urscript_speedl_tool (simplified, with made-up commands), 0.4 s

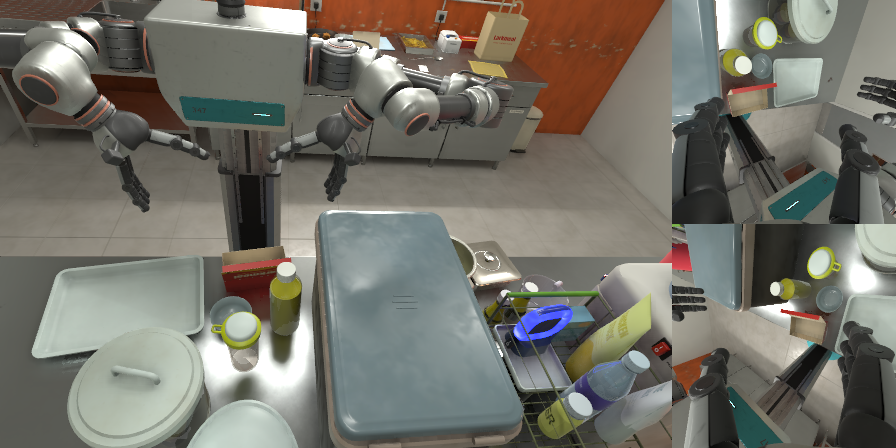R -269 472 593, 57 82 10, -75 57 -34, 126, tips 0 -75 145, 23 74 147, 0 74 147, -23 74 147. L -13 471 639, -56 82 -10, -81 -57 -15, 126, tips 0 76 145, 23 -74 147, 0 -74 147, -23 -74 147. Base. Camera 965, 8 69 72, 99 -11 0

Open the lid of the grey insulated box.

right: speedl(in_tool([0.000, 0.000, 0.000, 0.00, 0.00, 0.00]), a=5)
right: rq_move(0)
right: set_thumb([0.000, 0.000, 0.000])
right: set_index([0.000, 0.000, 0.000])
right: set_middle([0.000, 0.000, 0.000])
right: set_ring([0.000, 0.000, 0.000])
left: speedl(in_tool([0.000, 0.000, 0.000, 0.00, 0.00, 0.00]), a=5)
left: rq_move(0)
left: set_thumb([0.000, 0.000, 0.000])
left: set_index([0.000, 0.000, 0.000])
left: set_middle([0.000, 0.000, 0.000])
left: set_ring([0.000, 0.000, 0.000])
set_base([-0.013, 0.306, -0.080])
